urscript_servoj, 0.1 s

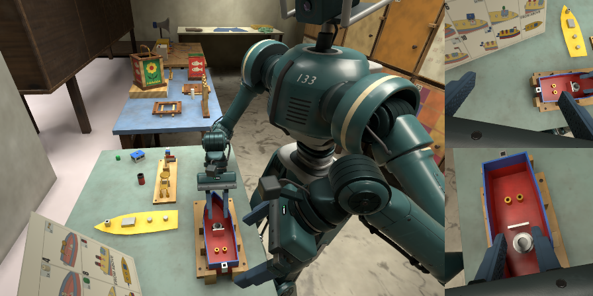R joints 24 14 -52 117 -145 84 -9, 352 61 892, 18 53 -83, 95 -30 1, 34. L joints 5 60 16 133 -102 87 1, 401 295 1071, 51 -35 -78, -57 -82 0, 110. Torso joints 438. Base. Camera 556 514 1441, -36 -76 -54, -91 41 2
servoj([0.4136, 0.2441, -0.9039, 2.0384, -2.5224, 1.4710, -0.1502]) # right
rq_move(177) # right
servoj([0.0939, 1.0406, 0.2711, 2.3149, -1.7797, 1.5158, 0.0235]) # left
rq_move(0) # left
set_torso([0.438])
set_base([0.000, 0.000, 0.0000])

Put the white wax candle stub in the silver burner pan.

servoj([0.4184, 0.2562, -0.8819, 2.0886, -2.5220, 1.5128, -0.1066]) # right
rq_move(168) # right
servoj([0.0942, 1.0405, 0.2709, 2.3158, -1.7797, 1.5162, 0.0247]) # left
